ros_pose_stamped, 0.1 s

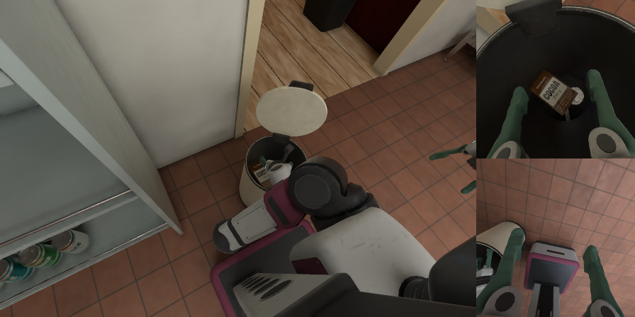R 521 84 569, 0 0 -100, 0 -100 0, 100. L 196 411 310, 41 45 -79, 77 -64 4, 100. Camera -173 164 1134, 26 36 -90, 88 -47 7
right_pose: {position: {x: 0.5206, y: 0.0839, z: 0.5693}, orientation: {x: 1.000, y: 0.000, z: 0.000, w: 0.000}}
right_gripper: {position: 0.1000}
left_pose: {position: {x: 0.1964, y: 0.4106, z: 0.3099}, orientation: {x: -0.854, y: -0.408, z: -0.300, w: 0.121}}
left_gripper: {position: 0.1000}

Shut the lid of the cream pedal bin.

right_pose: {position: {x: 0.5205, y: 0.0839, z: 0.5695}, orientation: {x: 1.000, y: 0.000, z: 0.000, w: 0.000}}
left_pose: {position: {x: 0.1947, y: 0.4101, z: 0.3291}, orientation: {x: -0.841, y: -0.430, z: -0.317, w: 0.085}}
left_gripper: {position: 0.0600}
